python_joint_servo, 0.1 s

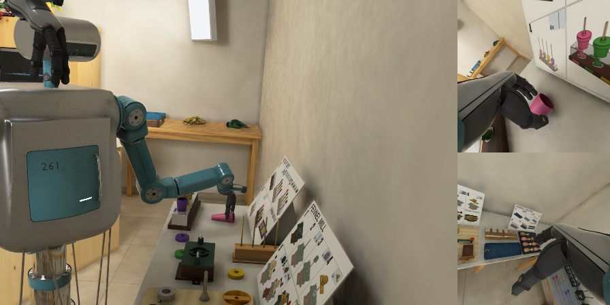R joints 122 32 -60 90 82 -115 54, 438 -177 611, 0 0 -100, 100 0 0, 96, tips 15 -12 123, 21 106 124, 4 106 125. L joints -5 18 69 90 -17 -83 56, 67 713 38, -1 0 -100, 55 -83 -1, 50, tips 15 -14 125, 21 -80 126, 4 -79 125. Torso joints 429. Base. Camera 1221 -502 662, -68 70 -21, 70 71 7
right.servo_j([2.121, 0.565, -1.049, 1.571, 1.438, -2.012, 0.944])
right.gripper.move(0.096)
right.move_thumb(0.015, -0.012, 0.123)
right.move_index(0.021, 0.106, 0.124)
right.move_middle(0.004, 0.106, 0.125)
left.servo_j([-0.096, 0.322, 1.204, 1.567, -0.290, -1.448, 0.970])
left.gripper.move(0.050)
left.move_thumb(0.015, -0.014, 0.125)
left.move_index(0.021, -0.080, 0.126)
left.move_middle(0.004, -0.079, 0.125)
torso.move(0.429)
base.move(0.000, 0.000, 0.000)

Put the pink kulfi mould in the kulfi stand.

left.servo_j([-0.094, 0.315, 1.201, 1.539, -0.296, -1.415, 0.984])
left.move_thumb(0.015, -0.013, 0.125)
